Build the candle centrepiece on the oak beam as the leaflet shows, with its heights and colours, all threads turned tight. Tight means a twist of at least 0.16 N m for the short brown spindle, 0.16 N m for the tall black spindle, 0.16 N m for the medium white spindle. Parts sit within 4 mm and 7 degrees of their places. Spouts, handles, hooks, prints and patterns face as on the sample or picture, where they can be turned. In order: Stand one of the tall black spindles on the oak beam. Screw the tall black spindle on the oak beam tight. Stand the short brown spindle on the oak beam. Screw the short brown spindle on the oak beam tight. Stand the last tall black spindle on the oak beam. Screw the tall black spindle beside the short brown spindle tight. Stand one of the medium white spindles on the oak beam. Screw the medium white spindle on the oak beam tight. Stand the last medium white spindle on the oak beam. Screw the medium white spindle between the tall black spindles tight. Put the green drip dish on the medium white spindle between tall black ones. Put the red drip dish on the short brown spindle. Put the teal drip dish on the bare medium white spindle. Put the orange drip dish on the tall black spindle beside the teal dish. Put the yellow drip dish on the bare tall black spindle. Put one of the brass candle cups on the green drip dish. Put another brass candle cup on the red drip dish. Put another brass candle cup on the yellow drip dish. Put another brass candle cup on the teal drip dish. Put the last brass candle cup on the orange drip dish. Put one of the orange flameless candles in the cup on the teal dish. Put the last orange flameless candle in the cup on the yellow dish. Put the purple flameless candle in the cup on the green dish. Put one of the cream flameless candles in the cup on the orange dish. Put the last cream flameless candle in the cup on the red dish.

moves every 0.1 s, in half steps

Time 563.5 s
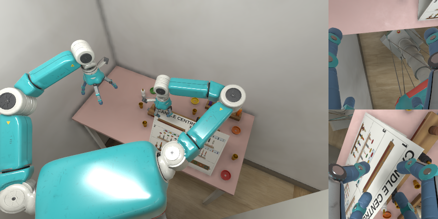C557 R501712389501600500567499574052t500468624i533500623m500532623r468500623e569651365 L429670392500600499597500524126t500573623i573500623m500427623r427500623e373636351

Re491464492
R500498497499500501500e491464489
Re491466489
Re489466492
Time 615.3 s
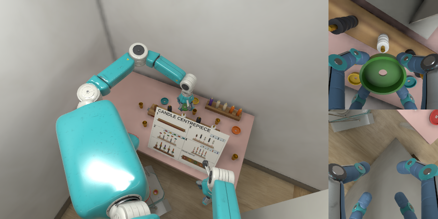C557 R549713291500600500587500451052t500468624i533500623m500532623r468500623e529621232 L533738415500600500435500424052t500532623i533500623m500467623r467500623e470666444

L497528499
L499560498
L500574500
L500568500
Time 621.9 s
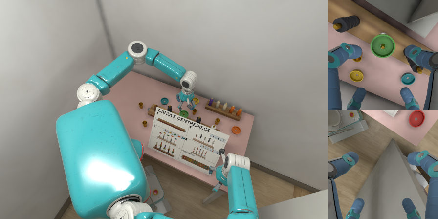C557 R566716304499600500576500435087t500450624i550500623m500550623r450500623e541630241 L533733415500600500435500424077t500545623i545500623m500455623r455500623e469663445

R556574537500524500500
R550576536500524498500
R548580536502524498500
R550580536502522498500
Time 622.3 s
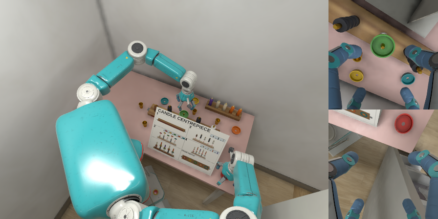C557 R578734312499600500563500423087t500450624i550500623m500550623r450500623e550641254 L533733415500600500435500424077t500545623i545500623m500455623r455500623e469663445

R550578536500522498500
R550578536500524498500
R550578536500524500500e519570564
R548578536502522500500e513572562
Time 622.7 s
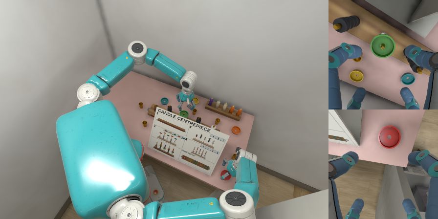C557 R589752320499600499549500413087t500450624i550500623m500550623r450500623e556655267 L533733415500600500435500424077t500545623i545500623m500455623r455500623e469663445

R540582536502522498500
R528582534500522498500
R506572528500520498500
R490554520500516498500
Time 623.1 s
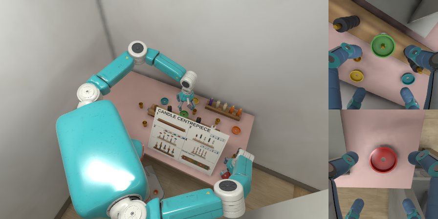C557 R593769327500600500535500406087t500450624i550500623m500550623r450500623e557672279 L533733415500600500435500424077t500545623i545500623m500455623r455500623e469663445

R488528510
hold
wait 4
R498496498
hold
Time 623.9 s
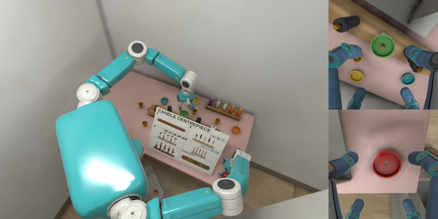C557 R592772328500600500533500406087t500450624i550500623m500550623r450500623e556675280 L533733415500600500435500424077t500545623i545500623m500455623r455500623e469663445

hold
R502510494t500504500i496500500m500496500r505500500
R504524490t500505500i495500500m500495500
R504536492m500495500r505500500
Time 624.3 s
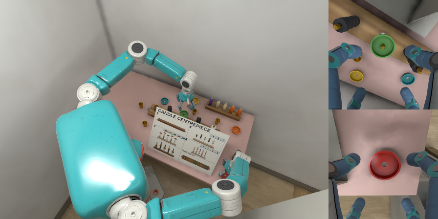C557 R593775326500600500533500406081t500453624i547500623m500547623r454500623e556677280 L533733415500600500435500424077t500545623i545500623m500455623r455500623e469663445

R504544496t500503500i495500500m500495500r505500500
R500550498t500504500i495500500m500495500r505500500
R498548498t500504500i495500500m500495500r505500500
R498536498t500505500i495500500m500495500r505500500
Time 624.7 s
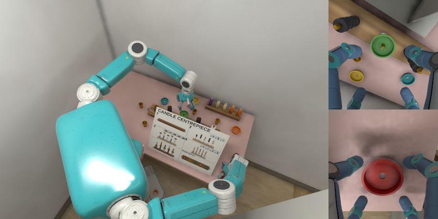C557 R593786326500600500533500406071t500458624i542500623m500542623r459500623e555687282 L533733415500600500435500424077t500545623i545500623m500455623r455500623e469663445

R498522500t500505500i495500500m500495500r505500500
R500508500t500505500i495500500m500495500r505500500
Rt500506500i495500500m500495500r505500500
Rt500506500i495500500m500495500r505500500
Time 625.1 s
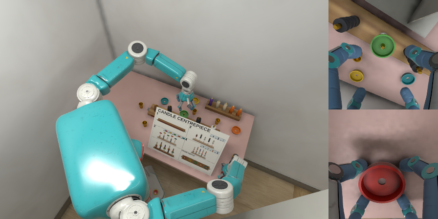C557 R593789326500600500533500406059t500464624i537500623m500536623r464500623e554690283 L533733415500600500435500424077t500545623i545500623m500455623r455500623e469663445

Rt500506500i495500500m500495500r505500500
Rt500506500i495500500m500495500r505500500
Rt500502500i498500500m500499500r501500500
Rt500508497i490500497m500489497r510500497
Rt500514495i481500494m500480494r519500494
R498492500t500518493i475500491m500475491r525500491 L498492500
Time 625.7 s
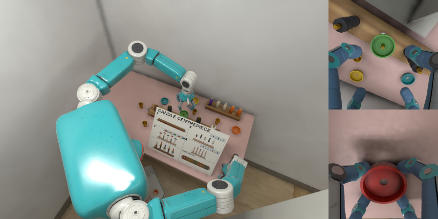C557 R593789326500600500533500406054t500467624i533500623m500534623r466500623e554690283 L533733415500600500435500424077t500545623i545500623m500455623r455500623e469663445

R498468500500498500500i476500491r524500491e506470498 L498470500
R498440498500492500500m500476491e512446490 L498442498
R498412498500486500500e512424480 L498416498
R496398498500482500500e510418476 L498404498
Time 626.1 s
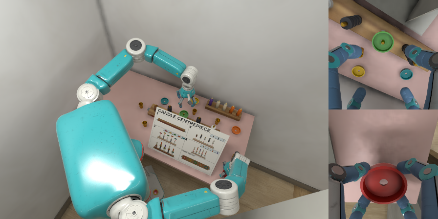C557 R593777326500600500539500408052t500468623i533500623m500533623r467500623e556680281 L533722415500600500435500424077t500545623i545500623m500455623r455500623e468657444

R496390498500482500500e506420472 L498412498
R496390498500480502500e500424472 L498430498
R496392498500480502500e496430476 L496462498502500500500
R496390500500480500500e492432472 L498486500
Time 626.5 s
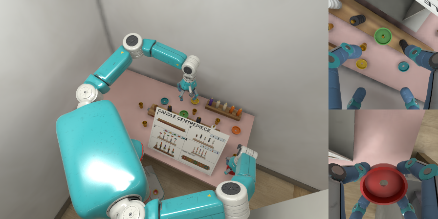C557 R593754326500600500552500414052t500468623i533500623m500533623r467500623e556662275 L533708415500600500435500424077t500545623i545500623m500455623r455500623e467651443

R494390500500482500500e490436474
R494388498500480500500e488440476
R492392496500480500500e486444478
R490392496500482500500e484448480
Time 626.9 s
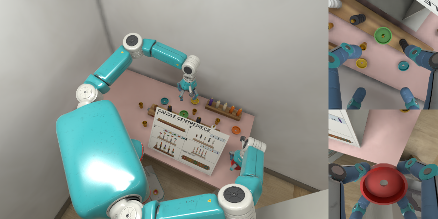C557 R592731325500600500564500423052t500468623i533500623m500533623r467500623e554649269 L533708415500600500435500424077t500545623i545500623m500455623r455500623e467651443

R490390496500480502500e482450482
R488392494500480502500
R484392494500482500500
R478394492500480500500
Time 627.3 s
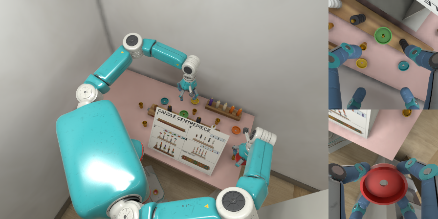C557 R590707325500600500574500433052t500468623i533500623m500533623r467500623e550639265 L533708415500600500435500424077t500545623i545500623m500455623r455500623e467651443

R464406484500480500500
R446424481500480500500e472454462
R422454479500480500500
R402482483500482500500
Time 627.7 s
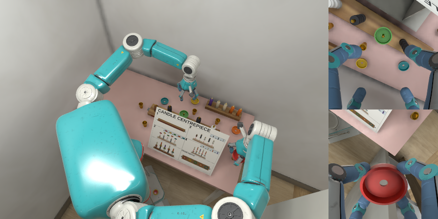C557 R579692321500600500584500445052t500468623i532500623m500533623r467500623e544629257 L533708415500600500435500424077t500545623i545500623m500455623r455500623e467651443

R400496505500482500500
R404498533500480500500
R413502559498480500500e490480542
R425506569498482500500e493484560
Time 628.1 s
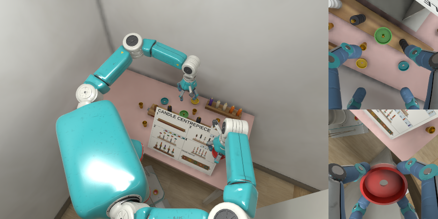C557 R560691325500600500590500456052t500468623i532500623m500533623r467500623e541625257 L533708415500600500435500424077t500545623i545500623m500455623r455500623e467651443

R447522555500484502500e500496552
R466536532502488502500
R484526514i477501492r523501492
R494506504500498500500i477501492r523501492
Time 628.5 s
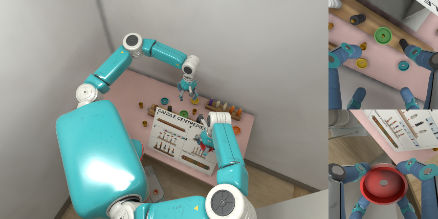C557 R550698336500600500594500466052t500468623i533500623m500533623r467500623e542625266 L534708415500600500435500424077t500545623i545500623m500455623r455500623e467650443

Ri477501492r523501492
Ri477501491r523501491
Ri477501491r523501491 B500500499
R500498498i477501492r523501492 B497500493
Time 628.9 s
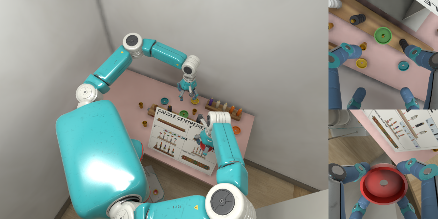C557 R550698336500600500594500466052t500468623i532500623m500533623r467500623e542625266 L533708415500600500435500424077t500545623i545500623m500455623r455500623e467650443

Ri477501492r523501492 B493500480
Ri477501492r523501492 B488500464
R494494494i477502492r523502492 L496494494 B484499451
R496496494i477502492r523502492 B480498441
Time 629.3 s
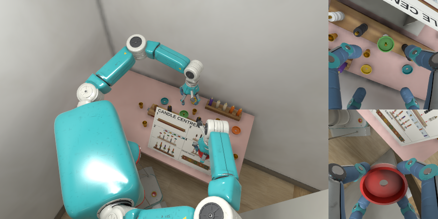C557 R546698325500600500591500458052t500468623i532500623m500533623r468500623e532625256 L536708405500600500429500430077t500545623i545500623m500455623r455500623e472650439

Ri477502492r523502492 L500498498 B478497430
Ri477502492m499476491r523502492 B476496420
R500498498i477502492m499476491r523502492 B476494412
Ri477502492m499476491r523502492 L500498498 B476493407
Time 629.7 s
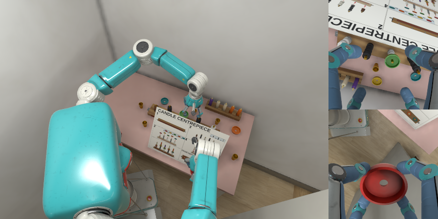C557 R535698306500600500583500444052t500468623i532500623m500533623r468500623e510625240 L539708386500600500418500442077t500545623i545500623m500455623r455500623e482651430

Ri477502492m499476491r523502492 B477491408
Ri477502492m499476491r523502492 B479489414
Ri477502492m499476491r523502492 B483487424
Ri477502492m499476491r523502492 B487485438
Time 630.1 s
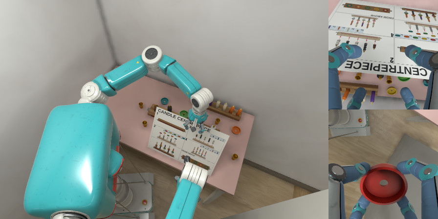C557 R523697287500600500572500430052t500468623i532500623m500533623r468500623e487625227 L541708366500600500409501458077t500545623i545500623m500455623r455500623e493651419

Ri477502492m499476491r523502492 L501498502 B492484456
R503498501i477502492m499476491r523502492 B499482476
Ri477502492m499476491r523502492 L501498502 B511481495
R505498501i477502492m499476491r523502492 L503500501 B527481517
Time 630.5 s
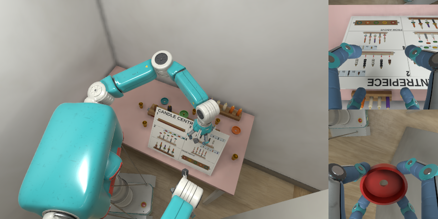C557 R520697277500600500564500423052t500468623i532500623m500533623r468500623e479625220 L546707353501600500405501468077t500545623i545500623m500455623r455500623e505650411

Ri477502492m499476491r523502492 B540482532
R510502505i477502492m499476491r523502492 L510504505 B547484538
Ri477502492m499476491r523502492 B550485542
Ri477502492m499476491r523502492 B546487541
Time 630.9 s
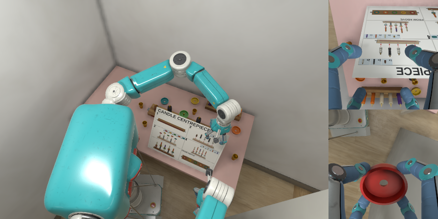C557 R544698278499600500566500425052t500468623i532500623m500533623r468500623e502625221 L568708355500600500406500465077t500545623i545500623m500455623r455500623e523651412

Ri477502492m499476491r523502492 B537488538
R494494501i477502492m499476491r523502492 B525489534
Ri477502492m499476491r523502492
Ri477502492m499476491r523502492 B501489529
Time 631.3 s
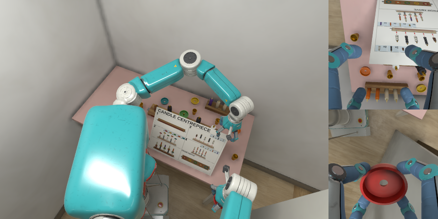C557 R558698282499600500570501428052t500468623i532500623m500533623r468500623e519625223 L577708361500600501408500460077t500545623i545500623m500455623r455500623e529650416

Ri477502492m499476491r523502492 B498492516
Ri477502491m499476490r523502491 B498493515
Ri477503491m499476490r523502491 B497493522
Ri477503492m499476491r523503492 B497494529
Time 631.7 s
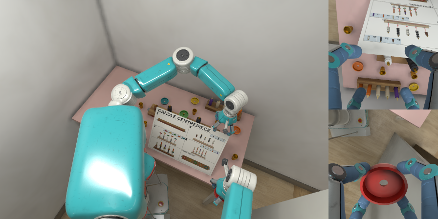C557 R559698288499600500574501433052t500468623i532500623m500533623r468500623e524625226 L574708367500600500411500455077t500545623i545500623m500455623r455500623e523650419

Ri477503491m499476491r523503491 B498495532
Ri477503491m499476491r523503491 B498496537
Ri477503491m499476491r523503491 B498498544
R501500502i477503491m499476491r523503491 L501498502 B498499549
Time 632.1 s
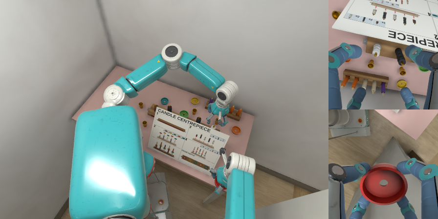C557 R561697299500600500581500441052t500468623i532500623m500533623r468500623e534625234 L567708379500600500416500445077t500545623i545500623m500455623r455500623e511651425

Ri477503491m499476491r523503491 L499498504 B499501555
Ri477503491m499476491r523503491 B499503559
Ri477503491m499476491r523503491 B500505563
Ri477503491m499476491r523503491 B501507568
